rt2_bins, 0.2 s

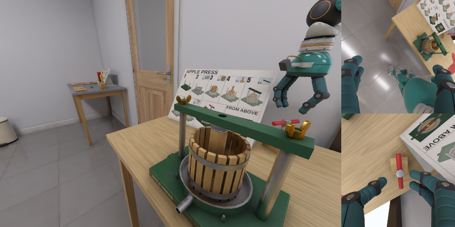R 589 -342 166, 1 0 -100, 97 23 1, 42, tips 0 -30 146, 12 29 147, -12 29 147. L 251 413 485, 37 -30 -88, 3 -94 33, 126, tips 0 75 145, 12 -74 147, -12 -74 147. Base. Head 4 21. Camera 201 7 278, 93 7 -36, 8 -100 0

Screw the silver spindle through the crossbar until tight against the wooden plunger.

0 129 126 128 129 128 130 170 128 128 128 128 128 128 128 128 128 128 128 128 128 128 128 0 128 128 128 128 128 128 128 128 128 128 128 128 128 128
